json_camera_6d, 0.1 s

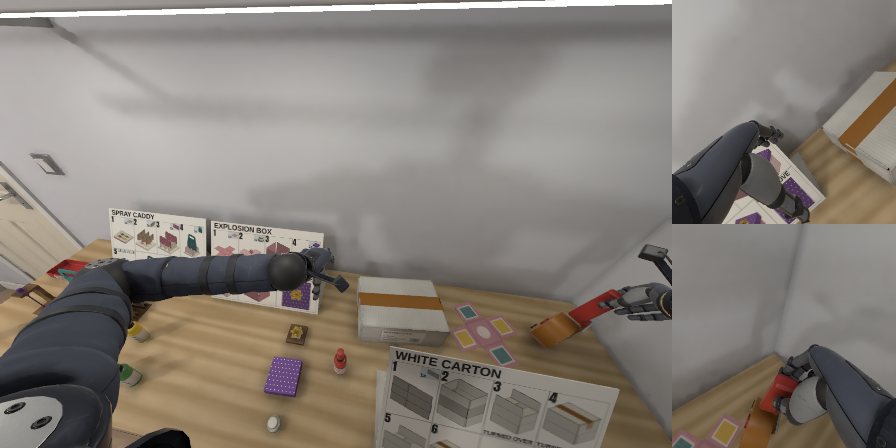R 665 188 545, -14 48 87, 94 -22 27, 16, tips 12 30 124, 23 59 125, 4 62 126, -12 52 121, -27 55 109. L -36 149 630, 5 67 74, -32 72 -62, 96, tips 15 12 123, 21 -106 124, 4 -106 126, -13 -107 122, -28 -105 102. Base. Camera 1569, 0 -78 -63
{"right": {"position": [0.665, 0.188, 0.545], "rotation": [-0.316, -0.852, 0.417, 0.938, -0.217, 0.269], "gripper": 0.016, "thumb": [0.012, 0.030, 0.124], "index": [0.023, 0.059, 0.125], "middle": [0.004, 0.062, 0.126], "ring": [-0.012, 0.052, 0.121], "little": [-0.027, 0.055, 0.109]}, "left": {"position": [-0.036, 0.149, 0.630], "rotation": [0.947, 0.206, -0.247, -0.318, 0.715, -0.623], "gripper": 0.096, "thumb": [0.015, 0.012, 0.123], "index": [0.021, -0.106, 0.124], "middle": [0.004, -0.106, 0.126], "ring": [-0.013, -0.107, 0.122], "little": [-0.028, -0.105, 0.102]}, "base": [0.000, 0.000, 0.000]}

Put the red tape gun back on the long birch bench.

{"right": {"position": [0.676, 0.211, 0.522], "rotation": [-0.321, -0.838, 0.441, 0.938, -0.217, 0.270], "gripper": 0.001, "thumb": [0.022, 0.066, 0.108], "index": [0.020, 0.037, 0.115], "middle": [0.004, 0.049, 0.120], "ring": [-0.012, 0.052, 0.121], "little": [-0.027, 0.055, 0.109]}, "left": {"position": [-0.036, 0.149, 0.629], "rotation": [0.947, 0.206, -0.247, -0.318, 0.716, -0.621], "gripper": 0.096, "thumb": [0.015, 0.012, 0.123], "index": [0.021, -0.105, 0.124], "middle": [0.004, -0.106, 0.125], "ring": [-0.013, -0.106, 0.122], "little": [-0.028, -0.105, 0.102]}, "base": [0.000, 0.000, 0.000]}
